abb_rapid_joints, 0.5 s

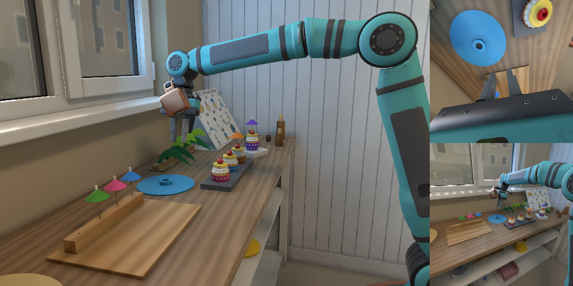R joints -12 12 87 14 82 -99, 749 205 166, -8 23 -97, -95 -32 0, 23. Camera 87 903 373, 58 -78 -23, -80 -60 -2
MoveAbsJ [-12.2,12.4,87.0,14.2,82.4,-98.8], vmax, fine, tool0;
g_MoveTo 23.2;

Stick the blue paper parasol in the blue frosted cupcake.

MoveAbsJ [-22.1,17.4,81.7,14.9,80.3,-89.3], vmax, fine, tool0;
